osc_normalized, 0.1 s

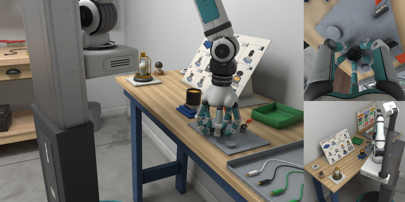R 264 -390 27, 0 0 -100, -22 -98 0, 55, tips 0 -36 147, 34 -11 147, 21 29 147, -21 29 147, -34 -11 147. Base. Camera -349 -864 405, 56 75 -36, 80 -60 0

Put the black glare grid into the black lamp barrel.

[0.000, 0.000, 0.000, 0.000, 0.000, 0.000, 0.39, 0.000, 0.019, 0.000, -0.019, 0.006, 0.000, -0.009, -0.019, 0.000, 0.012, -0.017, 0.000, 0.016, 0.007, 0.000, 0.000, 0.000, 0.000]
